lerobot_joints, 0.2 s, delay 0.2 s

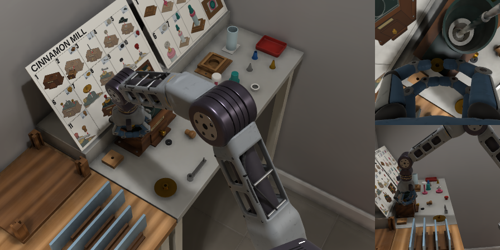R joints 12 30 92 -10 49 135, 916 -167 75, 13 -16 -98, -78 -62 0, 18, tips 18 -17 130, 18 17 130, -18 9 128, -18 -2 128. Torso joints 314. Camera 252 534 1194, 36 -55 -75, -83 -55 1
{"j1.pos": 12.5, "j2.pos": 29.7, "j3.pos": 91.9, "j4.pos": -10.0, "j5.pos": 49.3, "j6.pos": 134.8, "grip.pos": 14, "thumb_x.pos": 18.1, "thumb_y.pos": -16.7, "thumb_z.pos": 130.3, "index_x.pos": 18.4, "index_y.pos": 17.0, "index_z.pos": 130.2, "middle_x.pos": -18.4, "middle_y.pos": 8.6, "middle_z.pos": 128.0, "ring_x.pos": -18.4, "ring_y.pos": -2.1, "ring_z.pos": 127.7, "t1.pos": 314.4}

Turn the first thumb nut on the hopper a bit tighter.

{"j1.pos": 11.4, "j2.pos": 31.0, "j3.pos": 89.6, "j4.pos": -12.1, "j5.pos": 52.5, "j6.pos": 149.1, "grip.pos": 2, "thumb_x.pos": 18.2, "thumb_y.pos": 3.2, "thumb_z.pos": 117.3, "index_x.pos": 18.4, "index_y.pos": -11.9, "index_z.pos": 110.3, "middle_x.pos": -18.4, "middle_y.pos": -13.4, "middle_z.pos": 111.0, "ring_x.pos": -18.4, "ring_y.pos": 19.8, "ring_z.pos": 109.7, "t1.pos": 314.4}
